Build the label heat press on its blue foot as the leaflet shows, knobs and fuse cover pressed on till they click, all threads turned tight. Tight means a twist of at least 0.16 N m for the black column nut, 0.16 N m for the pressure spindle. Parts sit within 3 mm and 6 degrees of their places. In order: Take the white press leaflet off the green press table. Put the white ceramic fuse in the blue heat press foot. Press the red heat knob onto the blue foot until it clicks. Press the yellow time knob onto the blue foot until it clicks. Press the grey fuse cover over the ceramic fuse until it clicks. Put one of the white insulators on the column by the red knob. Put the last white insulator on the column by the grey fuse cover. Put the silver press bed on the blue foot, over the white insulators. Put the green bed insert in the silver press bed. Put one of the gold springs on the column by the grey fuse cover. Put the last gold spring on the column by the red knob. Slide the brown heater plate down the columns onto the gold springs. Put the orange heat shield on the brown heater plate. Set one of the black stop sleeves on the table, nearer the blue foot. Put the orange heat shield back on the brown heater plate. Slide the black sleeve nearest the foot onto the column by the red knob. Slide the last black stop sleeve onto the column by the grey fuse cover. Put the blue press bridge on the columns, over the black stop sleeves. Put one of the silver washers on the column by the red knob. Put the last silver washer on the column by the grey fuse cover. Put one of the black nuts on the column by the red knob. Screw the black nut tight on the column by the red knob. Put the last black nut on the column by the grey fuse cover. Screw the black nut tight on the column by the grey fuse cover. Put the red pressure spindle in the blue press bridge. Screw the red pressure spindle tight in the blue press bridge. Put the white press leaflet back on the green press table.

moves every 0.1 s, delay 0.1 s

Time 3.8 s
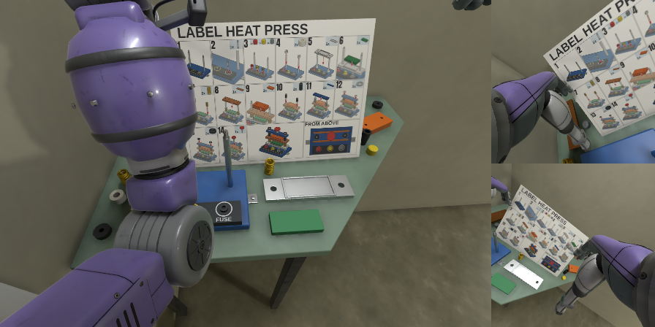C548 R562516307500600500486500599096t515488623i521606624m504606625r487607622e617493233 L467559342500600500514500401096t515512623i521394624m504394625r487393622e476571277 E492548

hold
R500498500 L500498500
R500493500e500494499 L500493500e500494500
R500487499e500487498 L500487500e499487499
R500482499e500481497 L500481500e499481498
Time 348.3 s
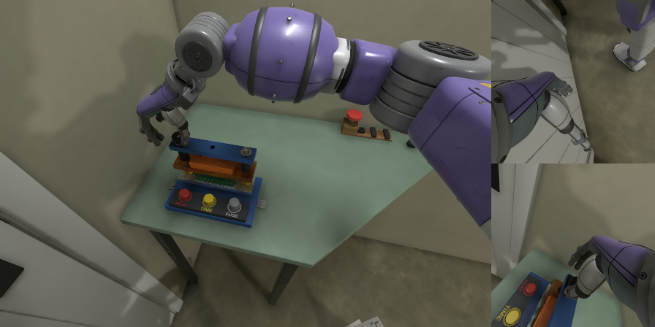C550 R459584334500600500403500523039t512518624i524572626m506572625r490540566e554540311 L425727183496576436523438425096t515512623i521394624m504394625r487393622e441602187 E488550

Rt501501500
Rt499500500
hold
R508500498
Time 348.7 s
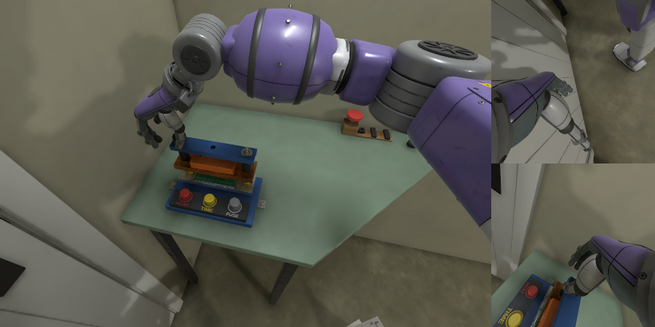C550 R459585333500600500403500523036t515522624i524572626m506572625r490540566e555540311 L425727183496576436523438425096t515512623i521394624m504394625r487393622e441602187 E488550

R521500495
R527500507
R522500531
R505501540
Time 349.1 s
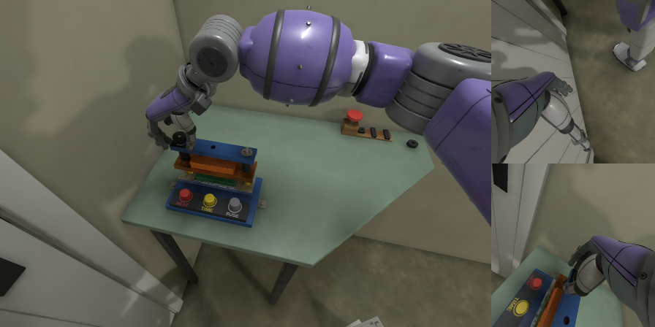C550 R466585333500600500403500523037t515521624i524572626m507574625r490540566e561540310 L425727183496576436523438425096t515512623i521394624m504394625r487393622e441602187 E488550

R486502530m498492499
R476501501m500498500
R478499469e492495502
R495499461m500501500
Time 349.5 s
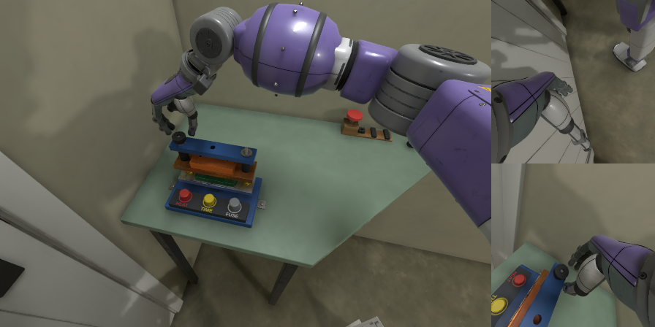C550 R462585341501600500403501523038t512519624i524573626m506572625r490540566e554540311 L425727182496576436523438425096t515512623i521394624m504394625r487393622e441602186 E488550

R514499470t507505500
R524500500t504504500
R521501531t501501500
R509501539
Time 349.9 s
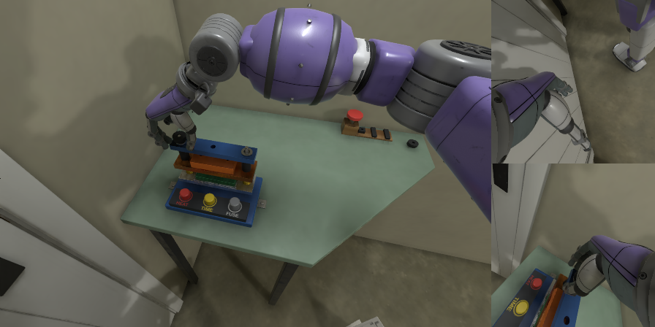C550 R466584334500600500403500523039t516521625i524572626m507577626r490540566e561540310 L425727183496577436523438425096t515512623i521394624m504394625r487393622e441602186 E488550

R498501527m499493499
R491501504i499495499m500498500
R490500485
R494499481e502496500
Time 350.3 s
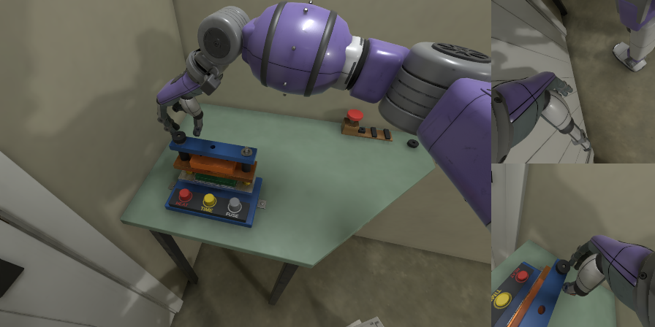C550 R466585343500600500403500523036t516521625i524572625m506572625r490540566e558540310 L425727182496576436523438425096t515512623i521394624m504394625r487393622e441602186 E488550

hold
R500500498
hold
hold
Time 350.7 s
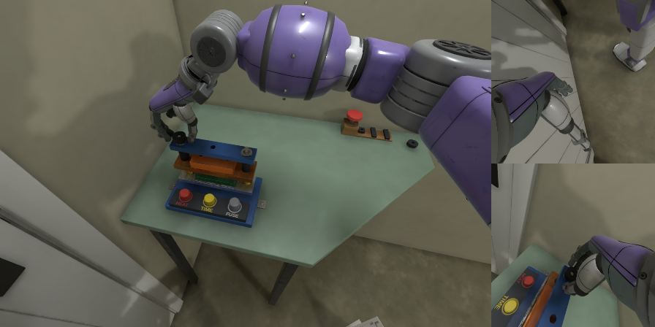C550 R464585338500600500403500523036t516521625i524572625m506572625r490540566e558539310 L425727182496576436523438425096t515512623i521394624m504394625r487393622e441602187 E488550

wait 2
R499500501
hold
R499500500
hold
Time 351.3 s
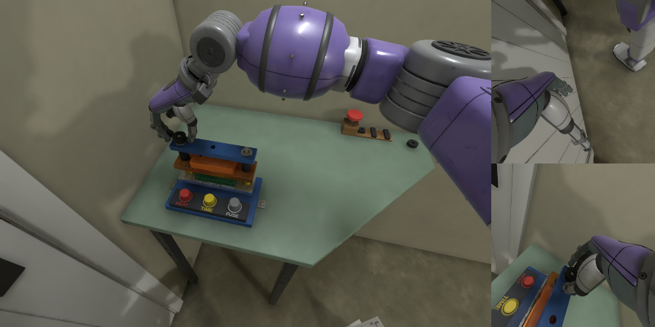C550 R464585338500600500403500523036t516521625i524572625m506572625r490540566e558539310 L425727183496576436523438425096t515512623i521394624m504394625r487393622e441602187 E488550

hold
R500501500t499505500i500495500m500494500
R500502500t499511500i500490500m500489500
Rt500510498i499496499m500495498r500500499
Rt500500499i500499500m500499500r500500501
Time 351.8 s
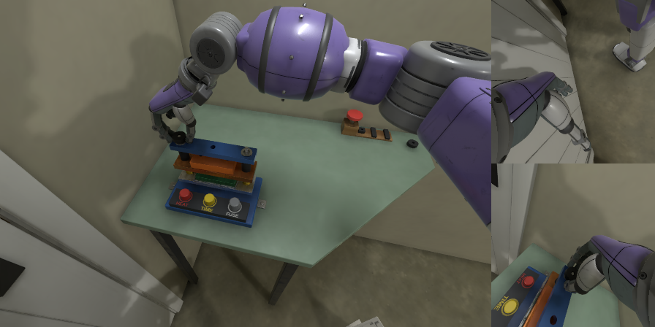C550 R464585338500600500403500523024t515526625i524565625m506565626r490540566e558540310 L425727183496576436523438425096t515512623i521394624m504394625r487393622e441602187 E488550

Rt501509497i499496499m500495498r500500499
Rt502525492i499487497m499486496r500500498
Rt504539483i498481493m499480491r500500497
Rt505542480i497480492m499480490r500500497
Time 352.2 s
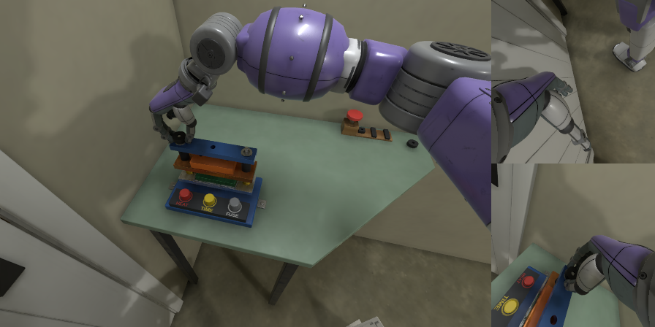C550 R464585338500600500403500523021t516528624i524563625m506564625r490540564e558540310 L425727183496576436523438425096t515512623i521394624m504394625r487393622e441602187 E488550

Ri497481493r500500497
R500500500500501500500t504540481m499480490r500500497
R500500500500508500500r500500497
R499500500500515500500r500501497
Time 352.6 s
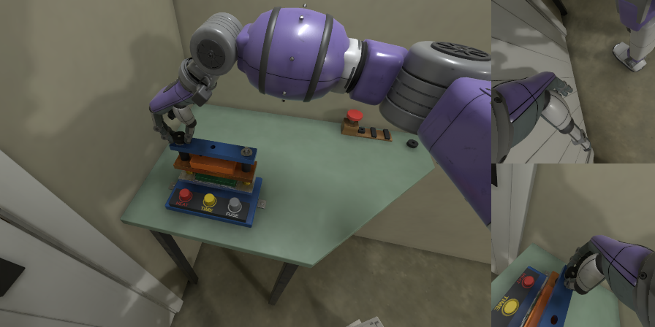C550 R464585338500600500403500525020t516529624i524563625m506564625r490540561e558540310 L425727183496576436523438425096t515512623i521394624m504394625r487393622e441602187 E488550

R500500500500519500500t503533486i497486495m499483493r500501497
R500500501500520500500t504526491i498491497m499487495r500501497
R500500501500520500500t506525491r500501498
R500500501501520500500t507527491i498490497m499485494
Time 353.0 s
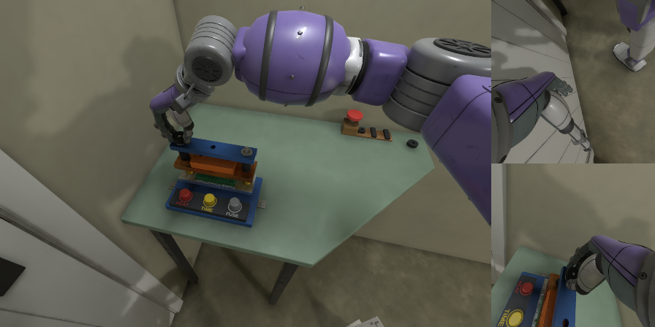C550 R464585338500600500415500553020t511529624i524562625m506565626r490542556e558539311 L425727183496576436523438425096t515512623i521394624m504394625r487393622e441602187 E488550

R500500501501520500500t509528490m499484493r500502499
R501500502500520500500t510530489i498489496m499483492e493496501
R501500502500521500500t511529489i498490496
R501500502500521499500
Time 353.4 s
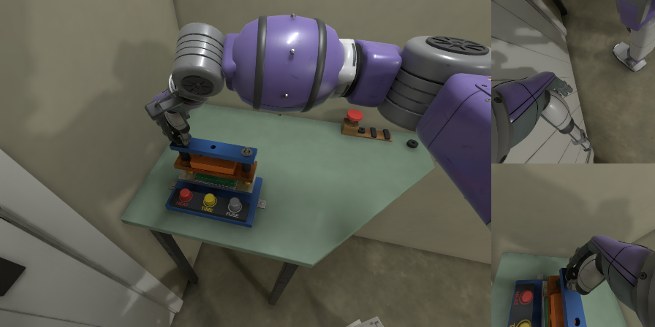C550 R464586338500600500434500575019t509529624i525561624m506566626r490544556e556538311 L425727183496576436523438425096t515512623i521394624m504394625r487393622e442602187 E488550

R501500501500520499500
R501499501500519500500t513530488i497490496
R501499501500513500500t515530488i496489496
Rm500482492
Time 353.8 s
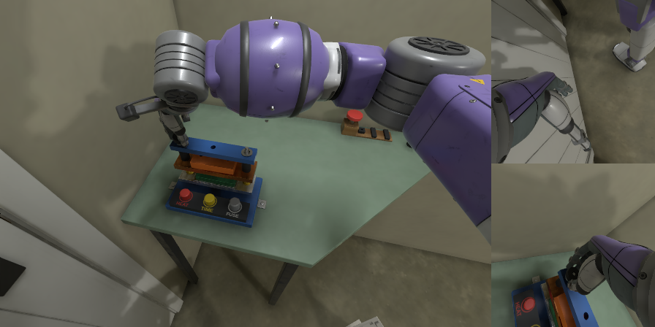C550 R464586338500600500454500589019t508530623i525561624m506565625r490544555e552539311 L425727183496576436523438425096t515512623i521394624m504394625r487393622e442602187 E488550

Rt516531488
Rt517531488
Rt513524492i497491497m499486494
R501500501t504508498i499497499m499495498
Rt499500500i500501500m499500500
Rt499499500m500501500
Rt500499500i500502500m500502500
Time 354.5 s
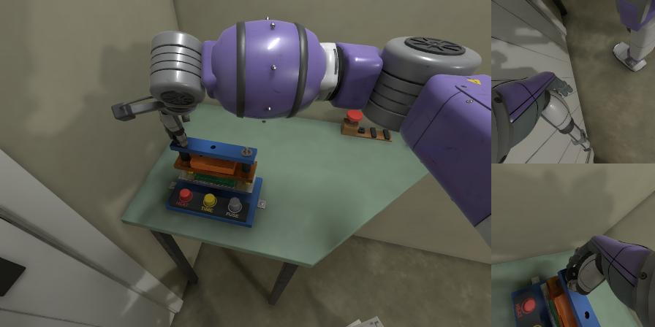C550 R464585338500600500454500589022t508528624i525562625m506567626r490544555e551539311 L425727183496576436523438425096t515512623i521394624m504394625r487393622e442602187 E488550

Rt501498500i500502500m500502500
Rt502495500i499505500m500505500r500499502
Rt504489500i500513500m500510500r500499505
Rt505490500i499513500r500499505
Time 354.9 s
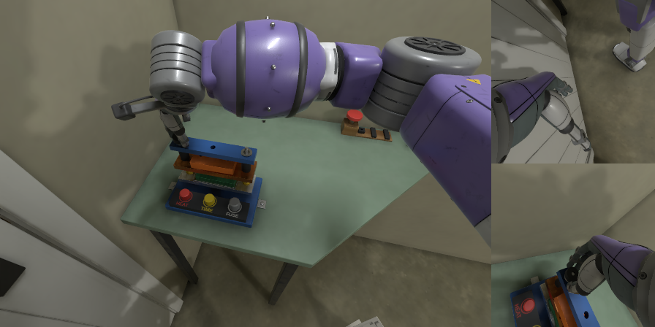C550 R464585338500600500455500589028t509525624i525566625m506569626r490543556e551539311 L425727183496576436523438425096t515512623i521394624m504394625r487393622e441602187 E488550

Rt504494500i499508500r500499505
R500500500r500499505
Rr500499504
Rt501500501r500499503
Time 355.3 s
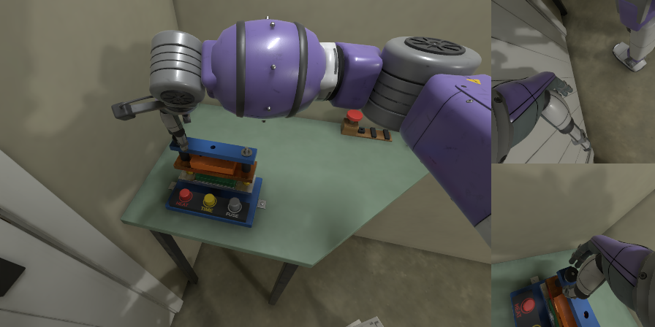C550 R464585338500600500455500589047t514516624i524578625m506578626r490541564e551539311 L425727183496576436523438425096t515512623i521394624m504394625r487393622e441602187 E488550

Rr500499502
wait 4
R500499500
R501491500500501500500
R503483500
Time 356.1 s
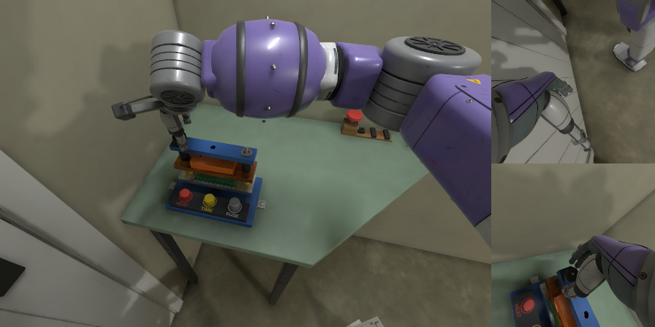C550 R464585338500600500455500589047t515516625i524578625m506578626r490540566e551539311 L425727183496576436523438425096t515512623i521394624m504394625r487393622e441602187 E488550

R508481502500503500500
R517485503500505500500e512489500
R533489507500508500500e527491498
R547493510500509500500e539495495
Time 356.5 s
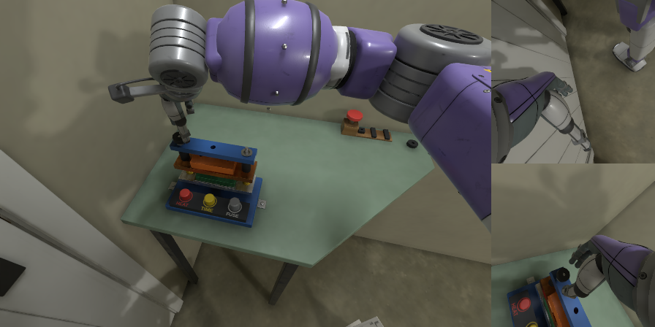C550 R468579339500600501459500591047t515516625i524578625m506578626r490540566e554535311 L425728183496576436523438425096t515512623i521394624m504394625r487393622e442602187 E488550

R555498511499509500500e545499492
R556502511499507500500e547501488
R554505511500506500500e545502485
R555507511500506499500e544502482
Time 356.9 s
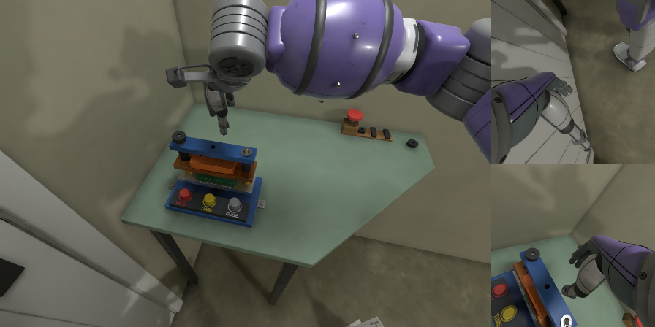C550 R492577344500600500471500596047t515516625i524578625m506578626r490540566e577534306 L425727183496576436523438425096t515512623i521394624m504394625r487393622e441602187 E488550

R555510511500506499500e541504480
R555510511500506500500e540503477
R555511511500505500500e538502475
R554512511500505500500
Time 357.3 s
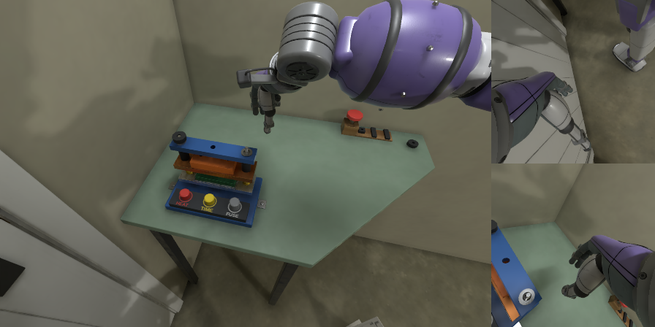C550 R516581348500600501480499598047t515516625i524578625m506578626r490540566e594535296 L425727183496576436523438425096t515512623i521394624m504394625r487393622e441602187 E488550

R554512511500505500500
R556513511500505499500
R554513511500505499500
R553514511500505500500
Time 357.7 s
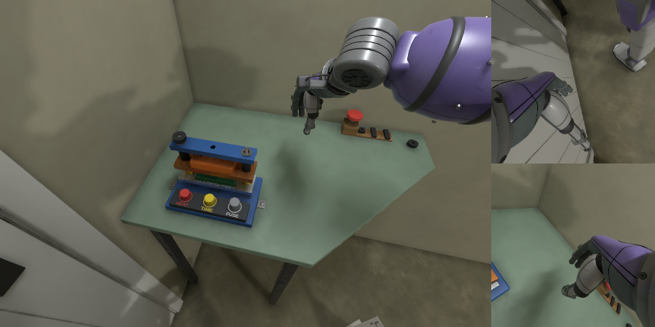C550 R539587353501600500487500599047t515516625i524578625m506578626r490540566e607536285 L425727183496576436523438425096t515512623i521394624m504394625r487393622e441602187 E488550

R553514511500505500500
R554515510500505500500e516495479
R554515510500505500500
R553514511500505500500
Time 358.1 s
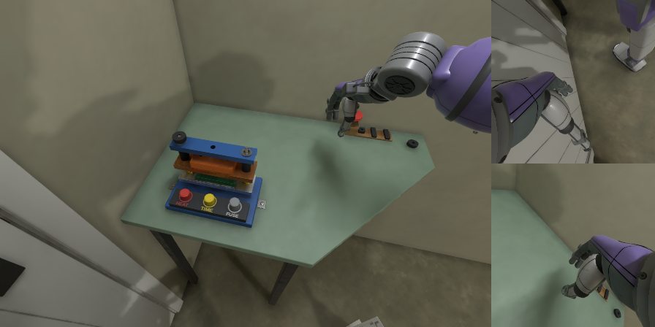C550 R562593357500600500494500600047t515516625i524578625m506578626r490540566e614535275 L425727182496576436523438425096t515512623i521394624m504394625r487393622e441602186 E488550

R553515511500505500500
R553515511500505500500
R555517510500505500500
R553517510501505500500
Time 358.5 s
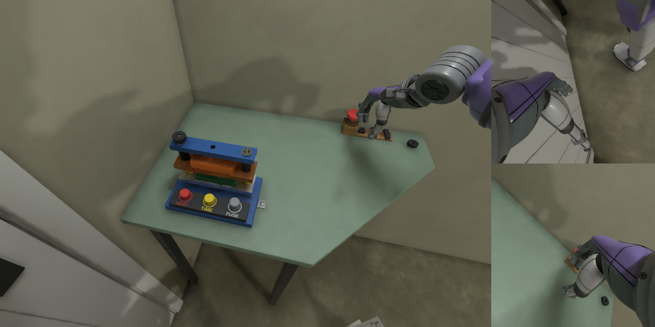C550 R582598361500600500501500600047t515516625i524578625m506578626r490540566e616536271 L425727182496576436523438425096t515512623i521394624m504394625r487393622e441602186 E488550

R553516511501506499500
R552516511500506499500
R552517511500506500500
R553517510500506500500
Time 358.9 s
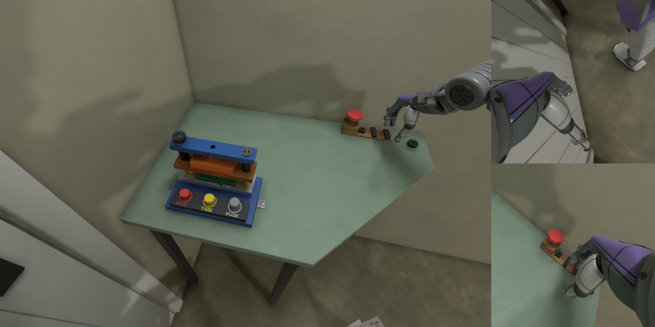C550 R608606366500600500509500600047t515516625i524578625m506578626r490540566e616538271 L425727182496576436523438425096t515512623i521394624m504394625r487393622e441602186 E488550

R552517510501507500500e491507514
R548516510501507499500
R540513509501506499500
R531512506500506499500
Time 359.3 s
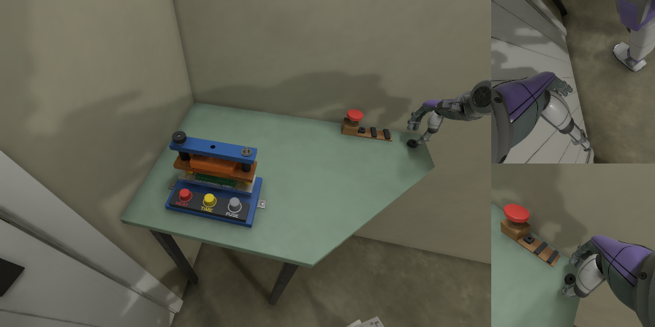C550 R627612370500600500518500598047t515516625i524578625m506578626r490540566e613541276 L425727183496576436523438425096t515512623i521394624m504394625r487393622e441602186 E488550

R518507504
hold
hold
hold
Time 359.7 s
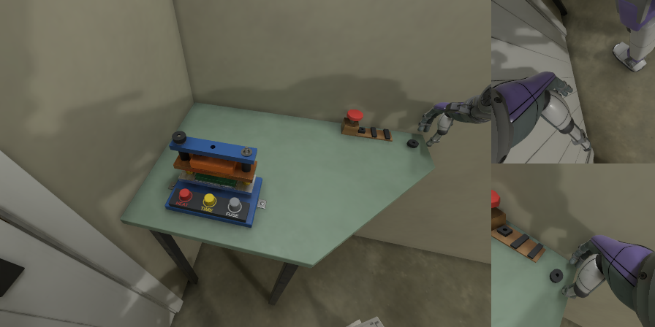C550 R635615372500600500523500597047t515516625i524578625m506578626r490540566e609545281 L425727182496576436523438425096t515512623i521394624m504394625r487393622e441602186 E488550

R491508502
R483514503
R486515503
R495512501
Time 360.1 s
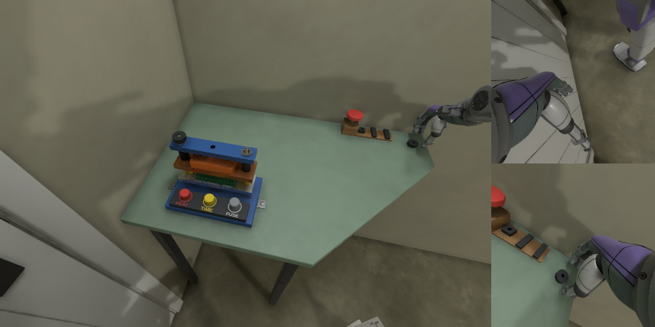C550 R632619372501600500523500597047t515516625i524578625m506578626r490540566e608545281 L425727182496576436523438425096t515512623i521394624m504394625r487393622e441602186 E488550

R500512500
R500511500
R499507500
hold
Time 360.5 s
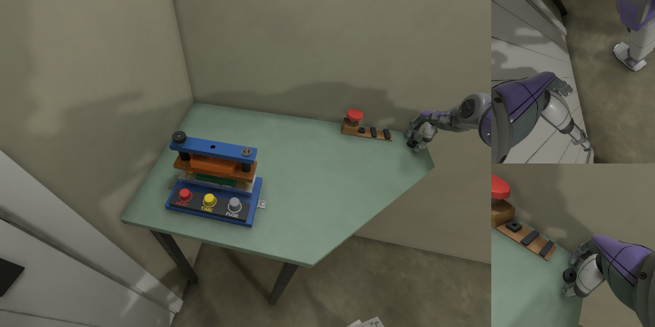C550 R630624373501600500523500597047t515516625i524578625m506578626r490540566e606548283 L425727182496576436523438425096t515512623i521394624m504394625r487393622e441602186 E488550

hold
Rt500503500i500498501m500496500
Rt500509500i500492501m500491500
Rt500512499i500488500m500488499
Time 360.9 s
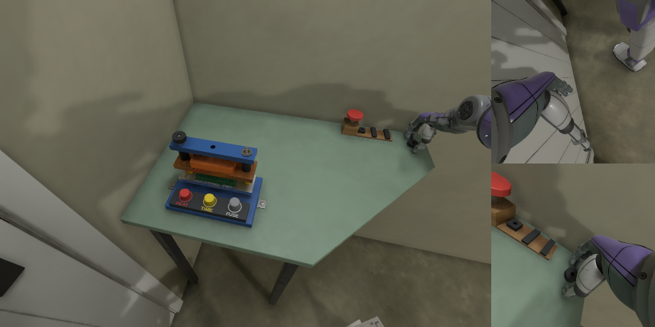C550 R630624372501600500523500597041t515518625i524575626m506574626r490540566e606549283 L425727182496576436523438425096t515512623i521394624m504394625r487393622e441602186 E488550

Rt501507499i500496499m500496499
Rt502520494i499490497m500490496r500500497
Rt503530489i498486495m499485494
Rt503531488i498484495m499484494r500500497
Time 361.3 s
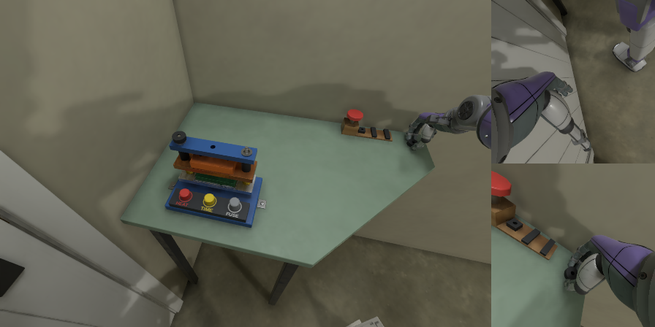C550 R630624372501600500523500597022t516530623i524567625m506567624r490540565e606549283 L425727182496576436523438425096t515512623i521394624m504394625r487393622e441602186 E488550

Rt503528489r500500497
Rt503528488i498484495m500485494
Rr500500497
Rt502527489i498485496r500500497
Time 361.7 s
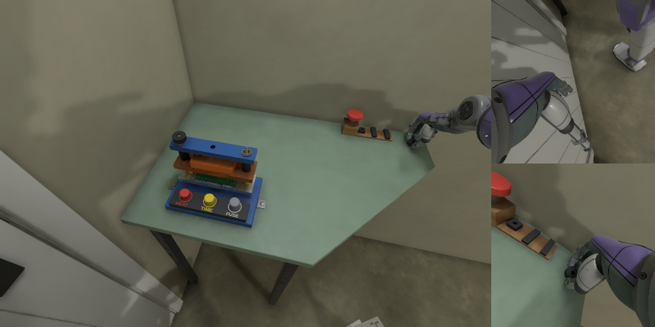C550 R630624372501600500523500597020t516531623i524567624m505566624r490540561e606549283 L425727182496576436523438425096t515512623i521394624m504394625r487393622e441602186 E488550

R500499500t502524491i498486496m501487495
R498492499500499500500t501522492i498487497m501488496r500501497
R494486498500498500500t501519493i498489497m500489496
R488484496500495500500t501517494i498490497m500490496
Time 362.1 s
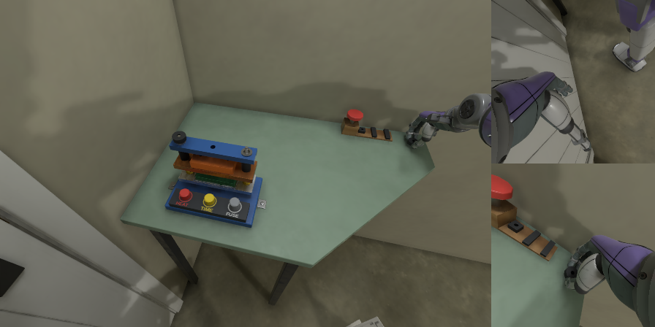C550 R630622372501600500522500598021t516531623i524567625m506566625r490541557e607548282 L425727182496576436523438425096t515512623i521394624m504394625r487393622e441602186 E488550

R480485494500492501500t500514496i498492498m500492497r500501499
R468482489500489501500t500512497
R458477486500486500500i499493498m500493497r500502499
R453474484500485500500t501514496m500493498
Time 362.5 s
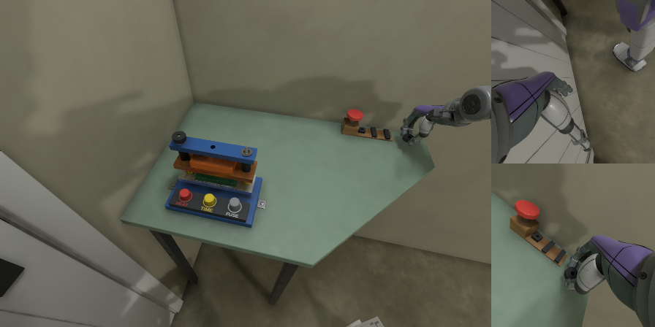C550 R619615369500600501509499600022t515529624i524566625m506566624r490542556e613542276 L425727182496576436523438425096t515512623i521394624m504394625r487393622e441602186 E488550

R451474483499485500500t502515495
R451475483499485501500t502518494i498493498m500492497
R450476483499485501500t502518494i498492498
R450476484500486501500t502520493i498490497m499490496e504490494
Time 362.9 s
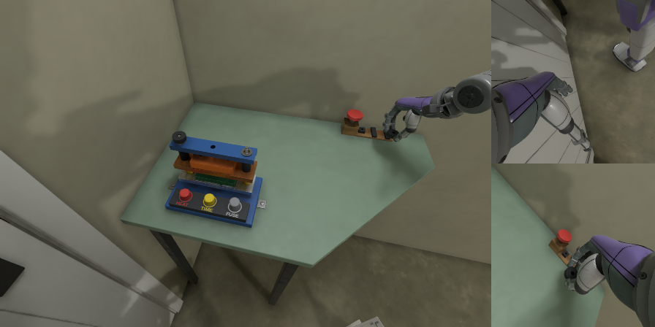C550 R596603361501600500485500599021t515530623i524566625m506566625r490544555e618536267 L425727182496576436523438425096t515512623i521394624m504394625r487393622e441602186 E488550

R450476484500487501500t502521493i499489497m499489496
R451478484499487500500
R451479483499486500500
R450478483499486501500
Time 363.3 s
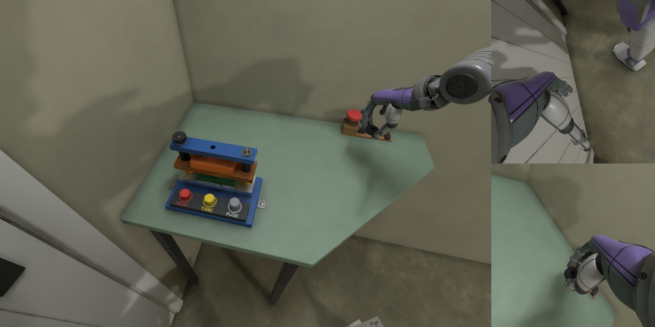C550 R575593354501600501466500594021t515530623i524566625m505565625r490544555e619534266 L425727183496576436523438425096t515512623i521394624m504394625r487393622e441602187 E488550

R450479484499487501500t502519494i498491497m500491496
R449479484500487500500t502518494
R449480483500486500500t502517495i498492498m501492497
R450481483500486501500t502516495e490498517
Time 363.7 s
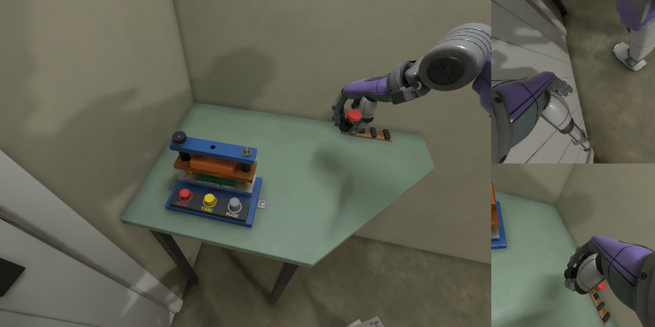C550 R554585347501600501448500586021t515530624i524566625m506565624r490544555e617534271 L425727183496576436523438425096t515512623i521394624m504394625r487393622e441602187 E488550

R449482483500486501500t502518494e488496520
R449483483499485500500e486495523
R448485482499484500500t501517495e483498525
R449486483500484500500
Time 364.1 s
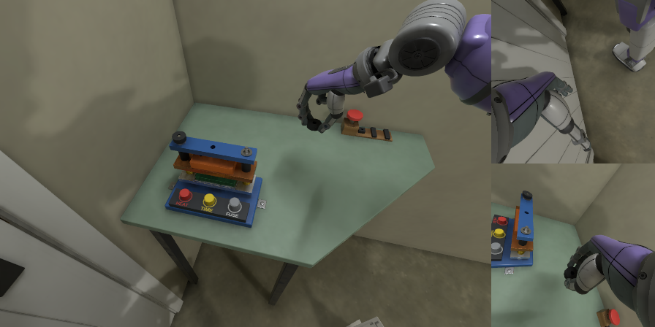C550 R532577340501600501431500572021t515530624i524566625m506566625r490544555e611532280 L425727182496576436523438425096t515512623i521394624m504394625r487393622e441602186 E488550

R448488483500482500500
R452492485500481500500t501516495
R456495485500481501500
R462501487500481501500
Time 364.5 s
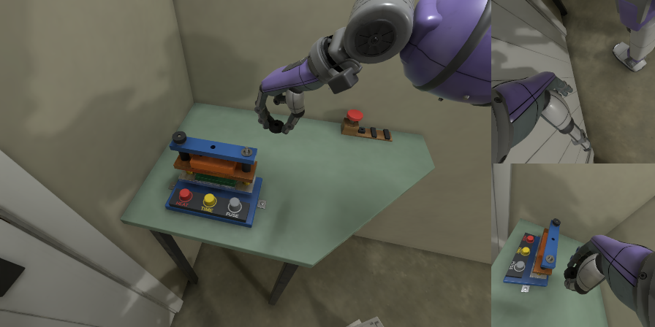C550 R513574334501600501416500554022t515529624i524566625m506566625r490544555e603532289 L425727183496576436523438425096t515512623i521394624m504394625r487393622e441602187 E488550

R470506490500481500500e480502516
R479511493499482500500e486503511
R487514496500484501500
R494511498500490501500
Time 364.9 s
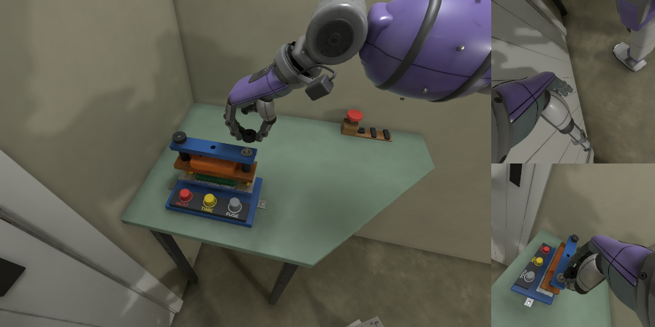C550 R501578330500600501403500526022t515529624i524566625m506566625r490544555e594535297 L425727182496576436523438425096t515512623i521394624m504394625r487393622e442602187 E488550

hold
hold
hold
R501504500
R502508500
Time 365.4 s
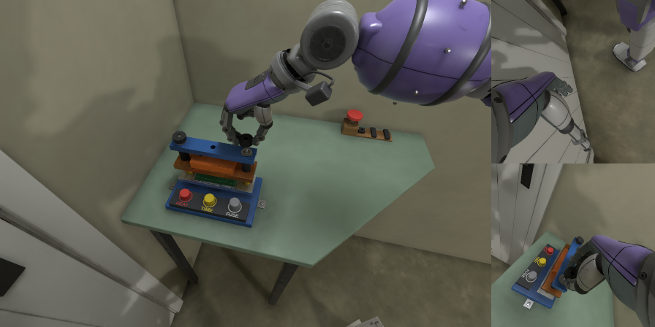C550 R501579330499600501403499523022t515529624i524566625m506566625r490544555e593535297 L425727183496576436523438425096t515512623i521394624m504394625r487393622e441602187 E488550

R502510500499500500500
R500509500
R500505500
hold
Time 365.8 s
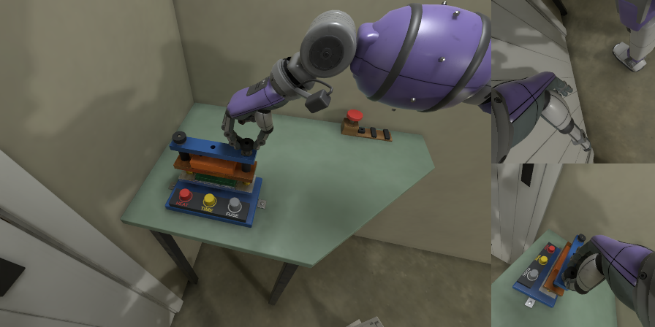C550 R501582329499600500403499523022t515529624i524566625m506566625r490544555e593537297 L425727183496576436523438425096t515512623i521394624m504394625r487393622e441602187 E488550

R500500500
hold
hold
R500502500
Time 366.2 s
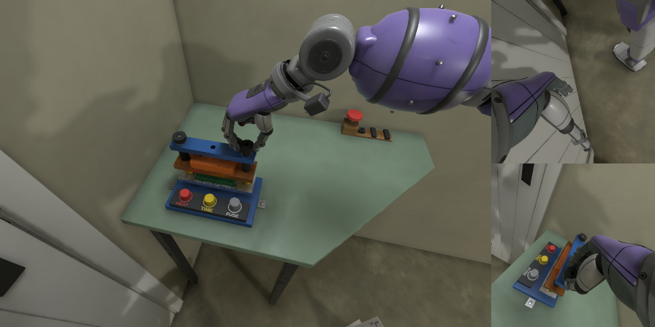C550 R501583329499600500403499523022t515529624i524566625m506566625r490544555e593537297 L425727183496576436523438425096t515512623i521394624m504394625r487393622e441602187 E488550

R500504500500502500500
R500503500500508500500
R501502500500515500500t502517495
R500502500500519500500
